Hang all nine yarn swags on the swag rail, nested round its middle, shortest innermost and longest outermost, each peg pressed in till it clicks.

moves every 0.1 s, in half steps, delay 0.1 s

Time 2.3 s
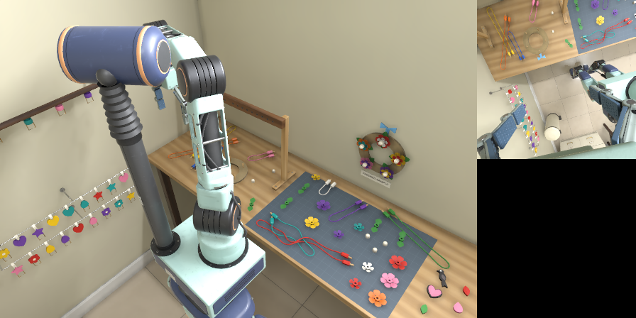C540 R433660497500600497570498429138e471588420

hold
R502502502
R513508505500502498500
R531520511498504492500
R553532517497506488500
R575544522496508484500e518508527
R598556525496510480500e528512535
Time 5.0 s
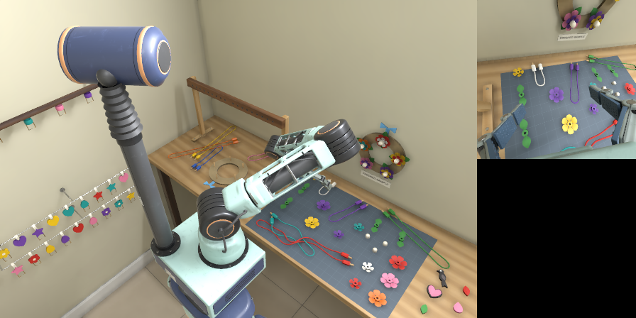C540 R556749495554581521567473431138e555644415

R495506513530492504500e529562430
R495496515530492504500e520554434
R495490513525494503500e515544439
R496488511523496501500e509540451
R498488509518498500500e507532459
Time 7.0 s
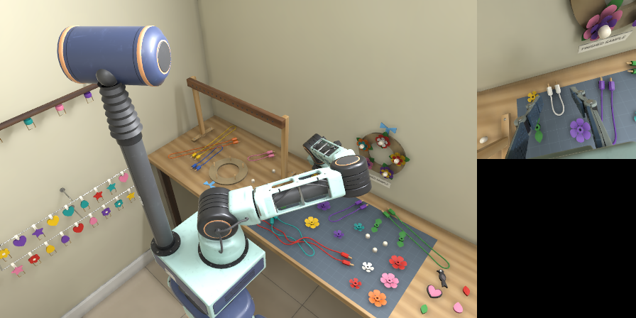C540 R578759517532588534573500431060e560660413

R534548523490500508500e496546544
R519526510
hold
hold
hold
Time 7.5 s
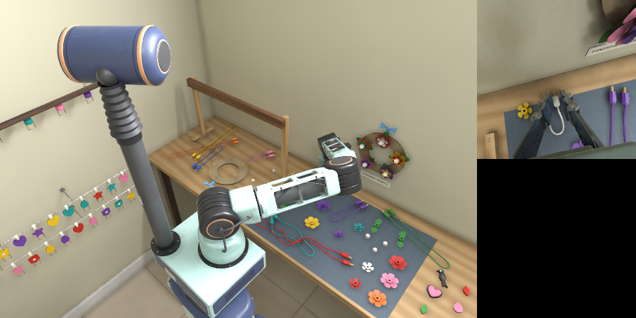C540 R585770522526593527573500431021e559669422

R500502500
hold
R498502498
R490506490500498500500
R482508484500496500500
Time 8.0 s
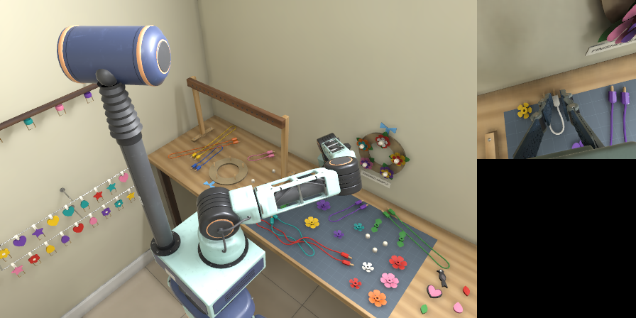C540 R585770522526593527573500431021e559670422

R485506489
R493502497
hold
hold
hold
R500504500
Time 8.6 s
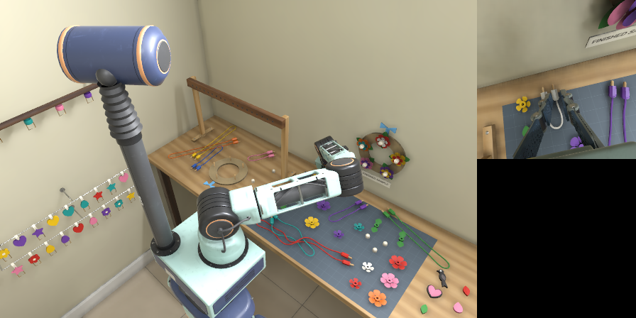C540 R582771520526593528574500432021e559669420

R500508500
R500510500
R500508500
R500508500
R500508500
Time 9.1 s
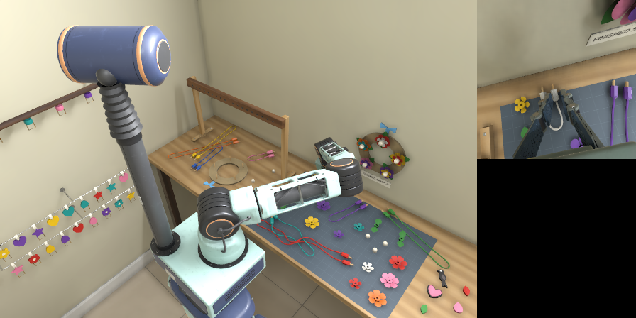C540 R582773520526593528574500432021e559670421

R500508500
R500508500
R500508500
R500500500
R502496500
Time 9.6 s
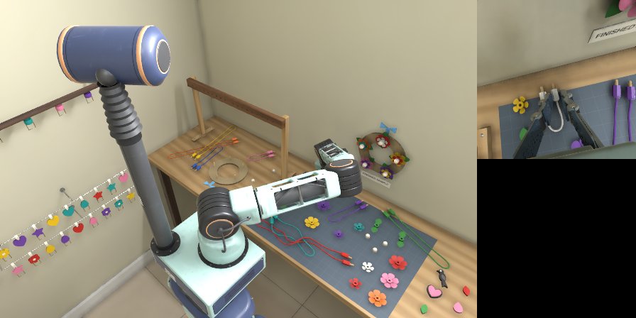C540 R582775520525593528574500433021e559671421

hold
hold
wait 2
R498500500
R496498501500498502500
R500498498
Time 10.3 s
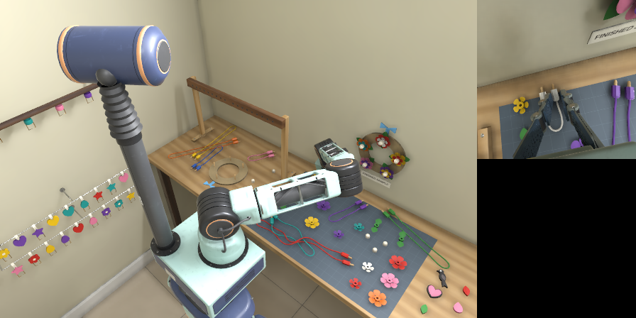C540 R582774520525593528574500433021e559670421

R505500495
R503500497
R498500502
hold
hold
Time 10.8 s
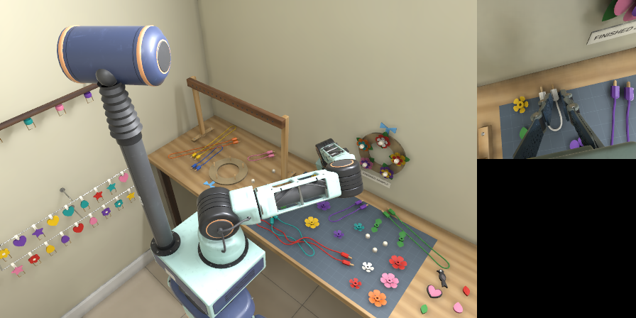C540 R582774520525593528574501433021e559670421

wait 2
R500504500
R500506500
R500506500
R500506500
R500508500
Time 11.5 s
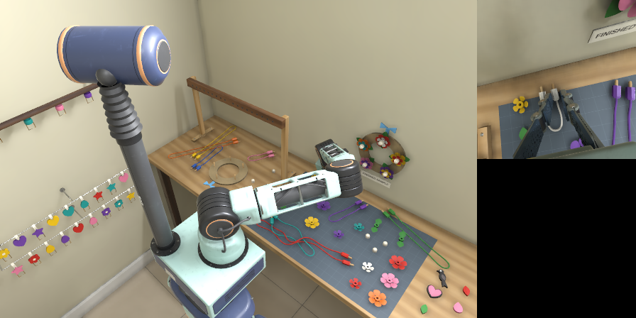C540 R582775520524593528574501433021e559671421

R500508500
R500506500
R500500500
hold
hold
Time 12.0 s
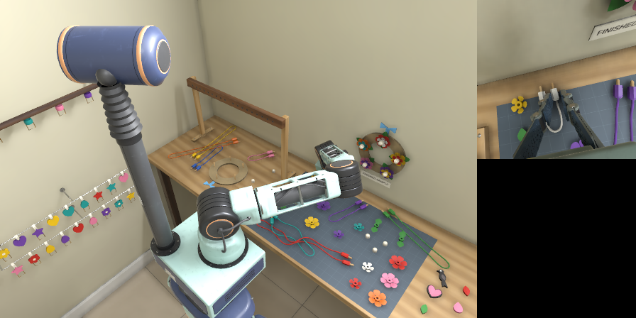C540 R582776519525593528574501433021e559671421

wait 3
R500502502498500498500
R500504502498502498479
R498504502
R498506500500500500500
hold
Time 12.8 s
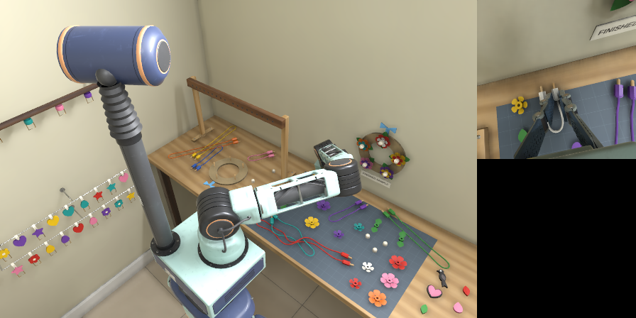C540 R582777520526593527574500433015e559671423

hold
hold
hold
R498488500
R498468500
R502446500
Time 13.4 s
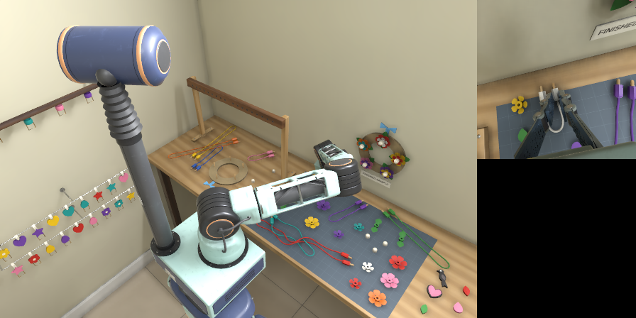C540 R582775520525593527574500433014e559669422

R506432499e500464482
R516410496e499456478
R523386495e495442477
R527374494e492440475
R525376492e491444477
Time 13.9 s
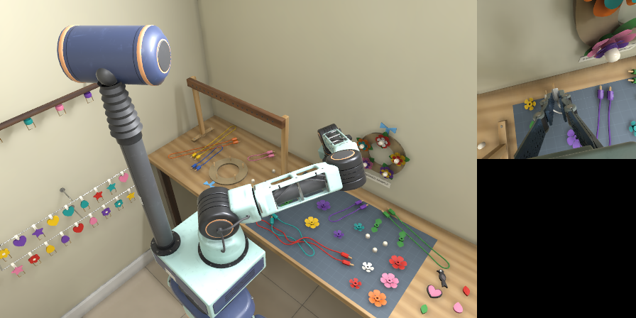C540 R586751519526593527574500433014e558656416

R510376492e487440478
R488378490e483436477
R448396489e479434478
R417416488e475434479
R395440489e474438483
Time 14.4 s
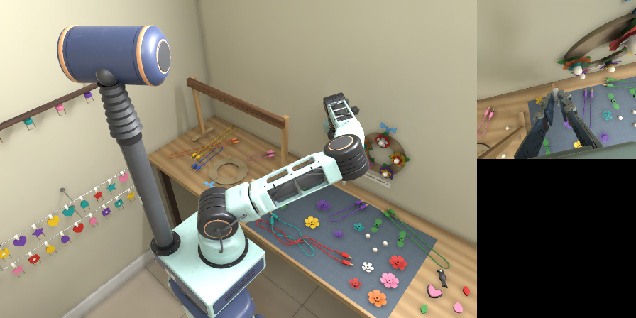C540 R581720516526593528574500433014e553638410

R383458489e474446492
R377472491e473452498
R373478490e470454503
R373478490e469456509
R373478492e469458515
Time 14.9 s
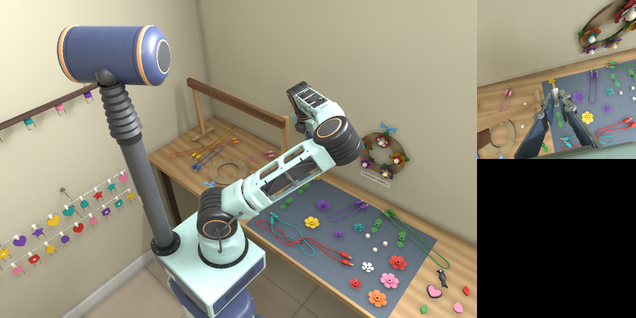C540 R549709513526592528574499433014e545624409

R373480492e468462522
R373480492e465464526
R373478490e461464529
R375478491e461464535
R374478497e457468545
